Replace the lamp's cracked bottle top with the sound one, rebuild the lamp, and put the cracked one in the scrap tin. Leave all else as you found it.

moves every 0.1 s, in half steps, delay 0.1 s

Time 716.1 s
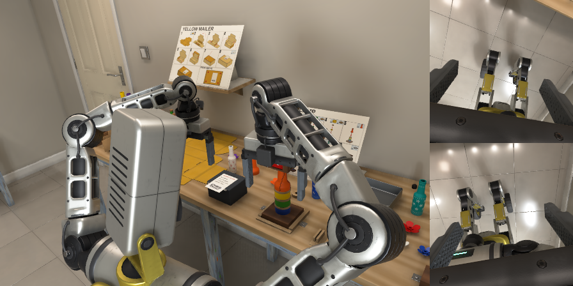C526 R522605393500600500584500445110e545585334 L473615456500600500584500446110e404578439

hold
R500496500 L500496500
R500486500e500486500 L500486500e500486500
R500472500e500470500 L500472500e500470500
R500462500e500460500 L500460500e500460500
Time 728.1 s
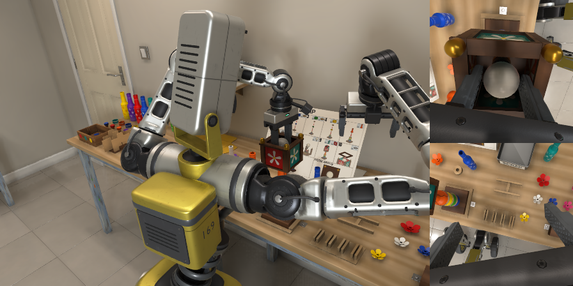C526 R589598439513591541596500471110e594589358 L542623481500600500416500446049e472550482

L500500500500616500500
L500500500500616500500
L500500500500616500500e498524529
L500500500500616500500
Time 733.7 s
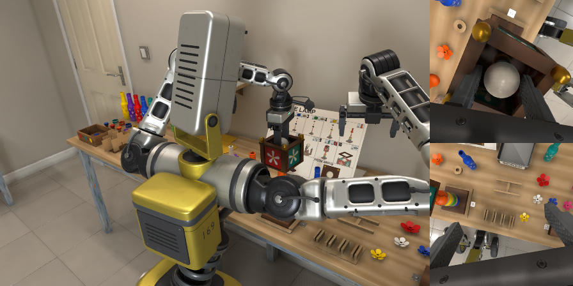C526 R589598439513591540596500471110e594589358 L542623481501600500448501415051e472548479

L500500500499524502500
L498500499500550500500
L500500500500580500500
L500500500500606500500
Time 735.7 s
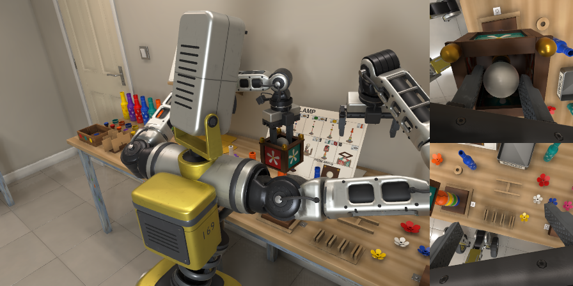C526 R589598439513591541596500471110e594589358 L542623481500600500594500534048e473572504

L500500500500620500500e505518508
L500500500500620500500
L500500500500618500500
L500500500500618500500
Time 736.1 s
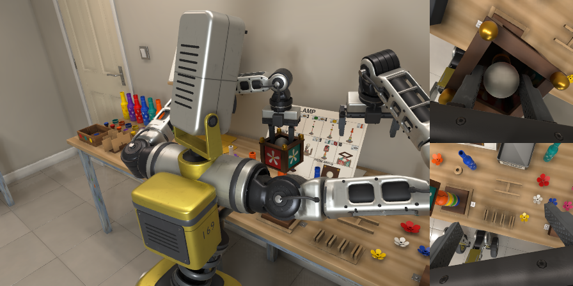C526 R589598439513591541596500471110e594589358 L542623481500600500585500447048e474577506

L500500500500620500500
L500500500500612500500
L500500500500570500500
L501500498500524500492
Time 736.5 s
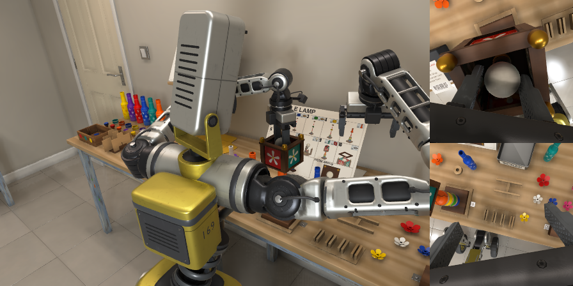C526 R589598439513591541596500471110e594589358 L541623481500600500516500401048e476582508

hold
hold
hold
L500500500500500500495
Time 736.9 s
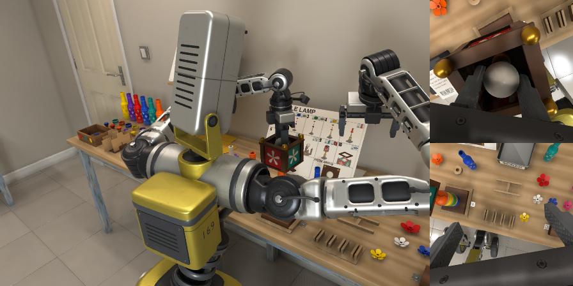C526 R589598439513591541596500471110e594589358 L542623481500600500515500401043e476582507

hold
hold
L500500500500476500500e497488498
L500500500500448500500
L500500500500420500500
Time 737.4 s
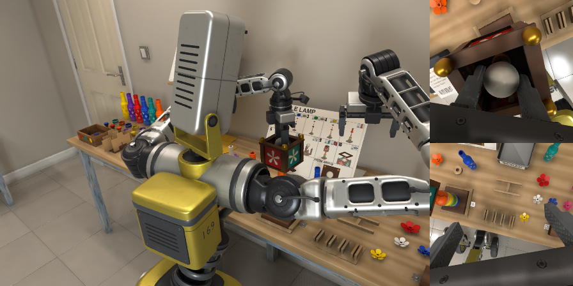C526 R589598439513591541596500471110e594589358 L542623481500600500521500402043e475581507

L500500500500396500500
L500500500500384500500
L500500500500382500500
L500500500500382500500e494476491
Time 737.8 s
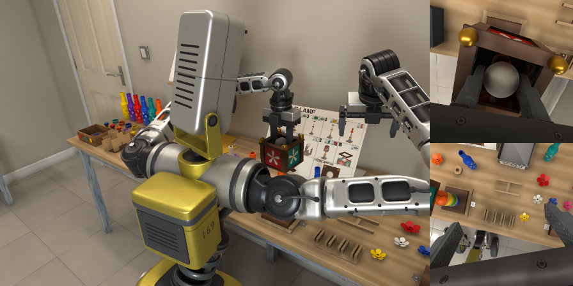C526 R589598439513591541596500471110e594589358 L542623481500600500581500441043e475578506

L500500500500382500500
L500500500500382500500
L500500500500382500500
L500500500500382500500e494472487
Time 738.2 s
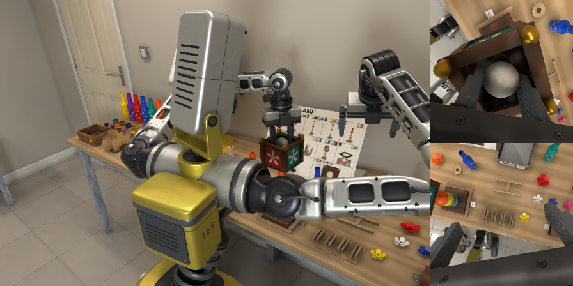C526 R589598439513591540596500471110e594589358 L542623481500600500597500525043e473573505

L500500500500382500500
L500500500500382500500
L500500500500382500500
L500500500499382502500e497472479
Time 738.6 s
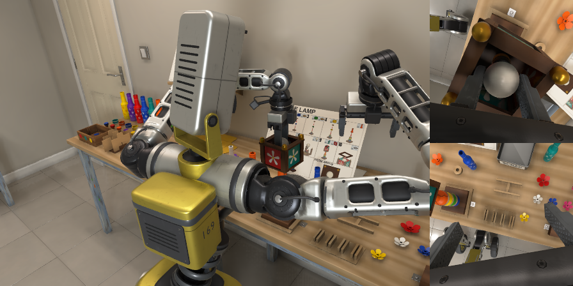C526 R589598439513591541596500471110e594589358 L541623481500600500542500591043e472568502

L500500500499382502500
L500500500500382500500
L500500500500384500500
L500500500500384500500
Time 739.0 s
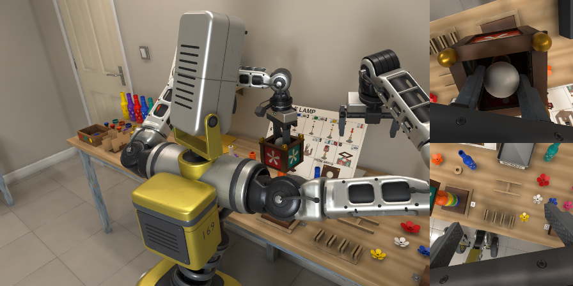C526 R589598439513591541596500471110e594589358 L541623481500600500456500590043e471562497

L500500500500382500500e500470469
L500500500500382500500
L500500500500382500500
L500500500500382500500
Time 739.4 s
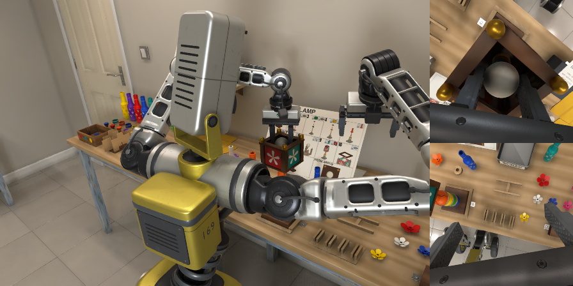C526 R589598439513591541596500471110e594589358 L541623481500600500403500523043e471556491

L500500500500382500500
L500500500499382502500e507474455
L500500500499390502500
L500500500502432501500
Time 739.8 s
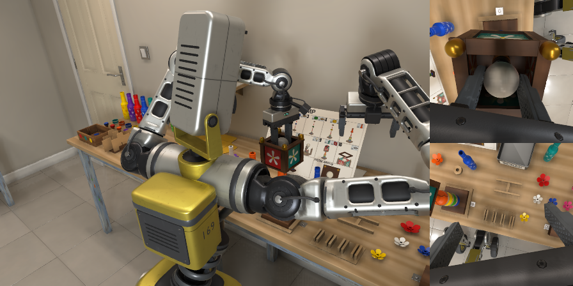C526 R589598439513591540596500471110e594589358 L542623481500600500421500439043e471550483

L500500500502476501510
L500500500500496500505
hold
hold
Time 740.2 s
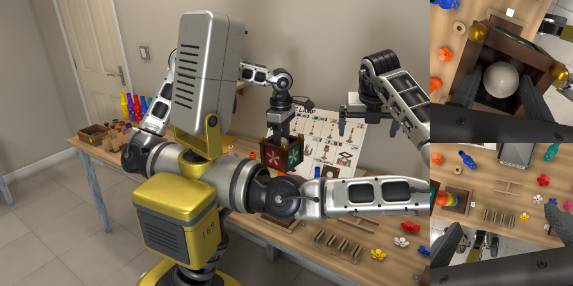C526 R589598439513591540596500471110e594589358 L542623481500600500444500417048e472549479

L499500502500506500500
L499500502500524500500
L500500500500548500500
L501500498500580500500
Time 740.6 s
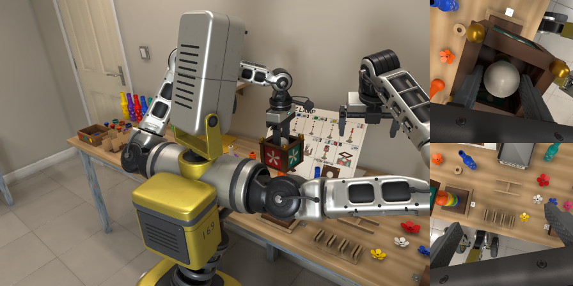C526 R589598439513591541596500471110e594589358 L541623481500600500437500422048e471549480

L500500500500606500500
L499500502500616500500
L500500500500616500500
L500500500500616500500
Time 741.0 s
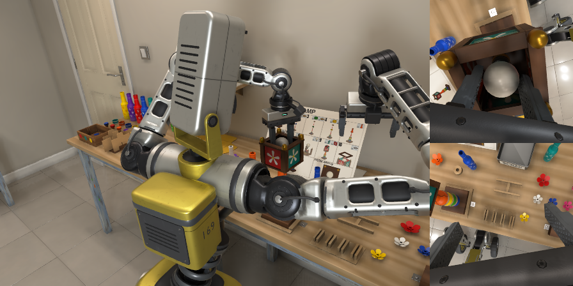C526 R589598439513591541596500471110e594589358 L541623481500600500401500483048e471553488

L500500500500618500500
L500500500500618500500e501524524
L500500500500618500500
L500500500500618500500
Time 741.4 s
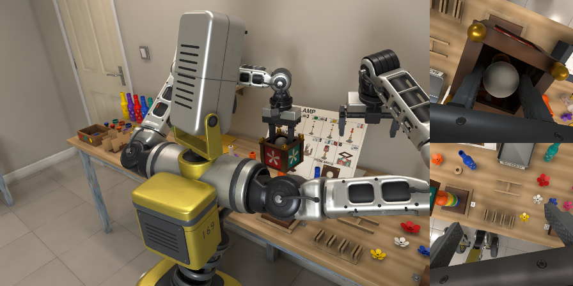C526 R589598439513591541596500471110e594589358 L541623481500600500424500566048e471559495

L500502500498618499500
L500502500498616499500
L500500500500616500500e504522517
L500500500500618500500
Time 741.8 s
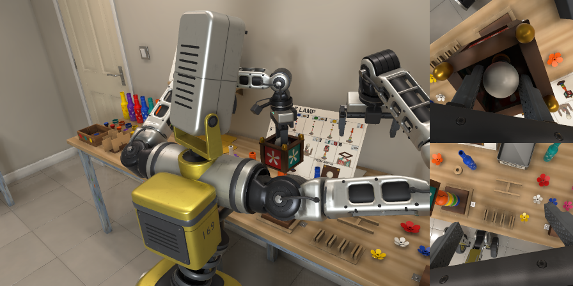C526 R589598439513591541596500471110e594589358 L541623481500600500503500600048e472566501

L501500498500618500500
L500500500500618500500
L500500500500618500500
L500500500498618499500e504520509
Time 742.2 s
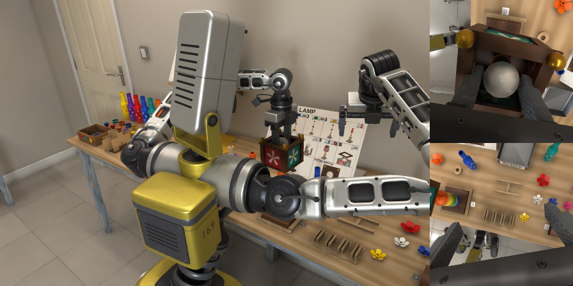C526 R589598439513591541596500471110e594589358 L541623481500600500579500561048e473572504

L500500500498618499500
L500500500500618500500
L500500500500618500500
L500500500500618500500
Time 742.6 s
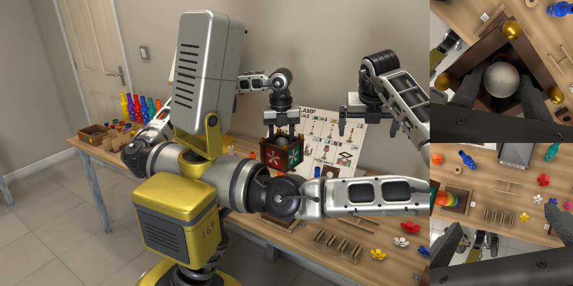C526 R589598439513591540596500471110e594589358 L541623481500600500597500477048e474576506

L500500500500618500500e502514504
L500502500500618500500
L501500498500608500500
L500500500500568500500
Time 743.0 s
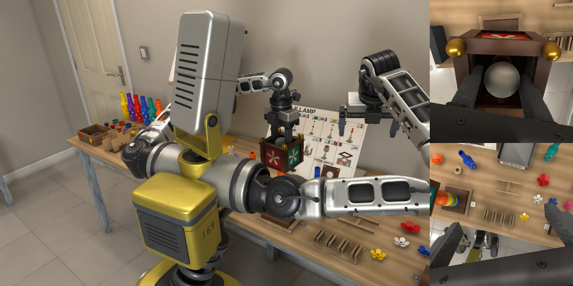C526 R589598439513591541596500471110e594589358 L541623481500600500543500410048e475580507

L500500500500524500492
L500500500500504500500
hold
hold
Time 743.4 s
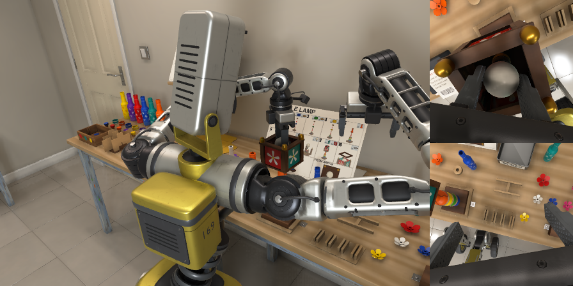C526 R589598439513591541596500471110e594589358 L542623481500600500514500401043e476582507

hold
L500500500500500500495
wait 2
L500500500500476500500
L500500500500448500500
L500500500500418500500
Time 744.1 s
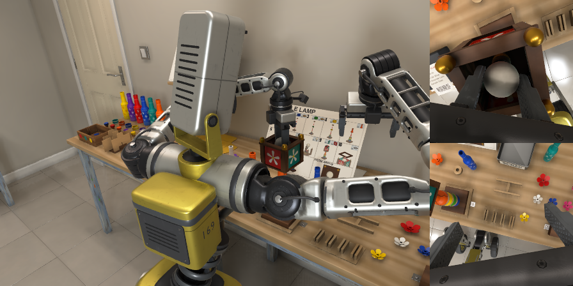C526 R589598439513591541596500471110e594589358 L542623481500600500526500404043e476582507

L500500500500396500500
L500500500500386500500e493476493
L500500500500382500500
L500500500500382500500
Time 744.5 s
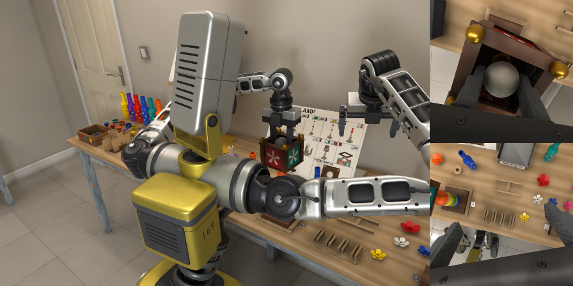C526 R589598439513591540596500471110e594589358 L542623481500600500586500450043e475578506

L500500500500382500500
L500500500500382500500
L500500500500382500500
L500500500500382500500e494472487
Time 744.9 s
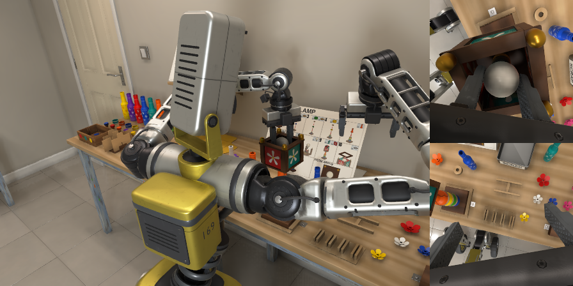C526 R589598439513591541596500471110e594589358 L542622481500600500594500535043e473574505

L500500500502382501500
L500500500502382501500
L500500500500382500500
L500500500500382500500e494470482
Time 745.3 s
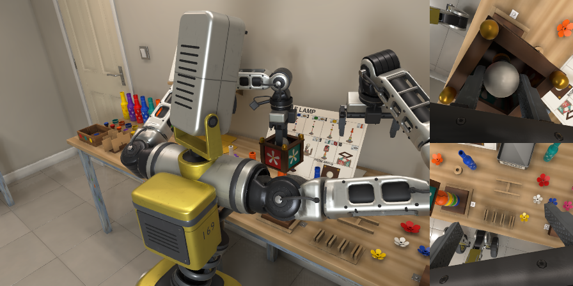C526 R589598439513591541596500471110e594589358 L542622481500600500532500595043e472568502

L500500500500382500500
L500500500500382500500
L500500500500384500500
L500500500499382502500
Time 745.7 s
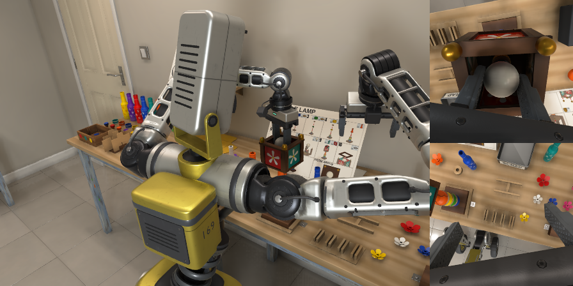C526 R589598439513591541596500471110e594589358 L542622481500600500446500584043e471562498

L500500500499382502500e501470468
L500500500500382500500
L500500500502382501500
L500500500502382501500
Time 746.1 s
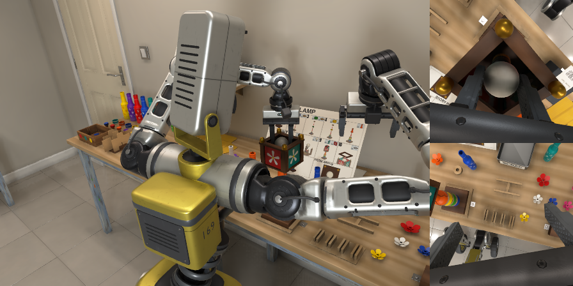C526 R589598439513591540596500471110e594589358 L542622481500600500401501512043e471556492

L500500500502382501500
L500500500500384500500
L500500500500392500500
L500500500499432502500
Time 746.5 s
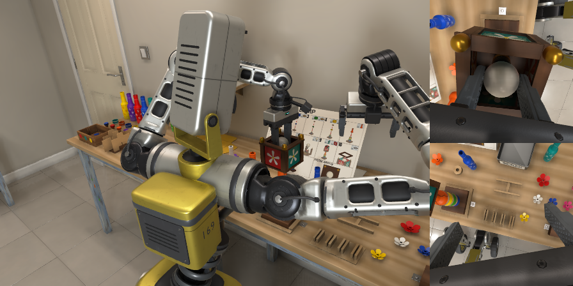C526 R589598439513591541596500471110e594589358 L542622481501600500427500431043e471551484

L500500500499476502510
L500500500500496500505
hold
hold
